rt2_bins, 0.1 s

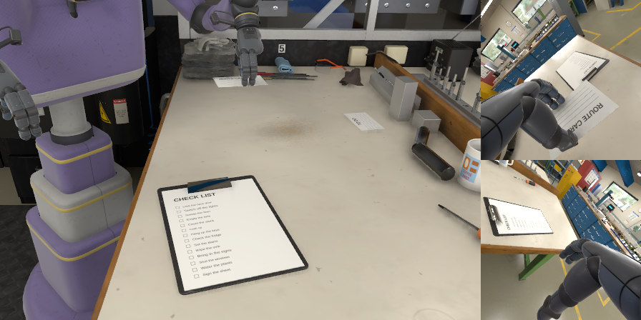R 453 -275 1053, 0 0 -100, 100 0 0, 83, tips 17 -11 104, 26 92 107, 7 92 107. L 518 255 1036, 1 0 -100, -83 56 -1, 54, tips 16 -6 106, 26 -76 107, 7 -76 107. Camera 1205 -492 1361, -59 64 -49, 72 69 1

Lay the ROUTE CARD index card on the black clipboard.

0 128 128 128 128 128 128 0 128 128 128 128 128 128 128 128 128 137 114 136 128 128 131 134 128 128 128 128 128 128 128 128 128
